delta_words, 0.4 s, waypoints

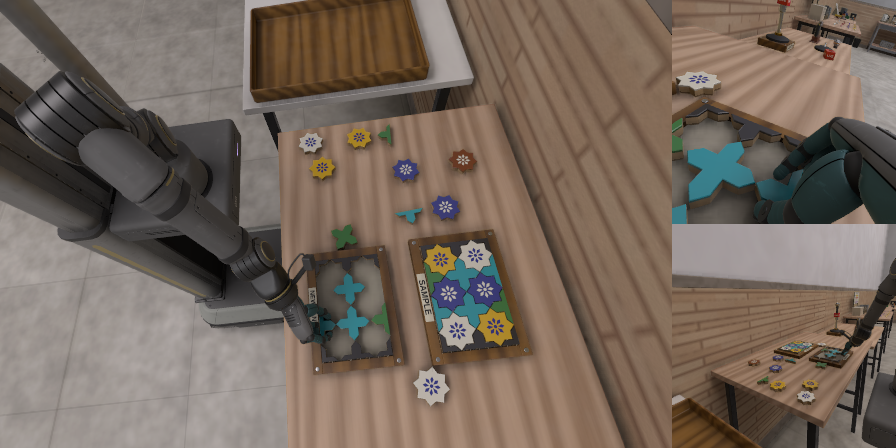R -78 706 84, 52 85 5, 7 1 -100, 14, tips 12 20 104, 13 56 106, 6 38 54. Base. Camera 1586, -8 91 40, 100 8 0

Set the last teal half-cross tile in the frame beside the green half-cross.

R right 16 up 31 away 21 ccw 8 open 17t500489500i500514500m500499508
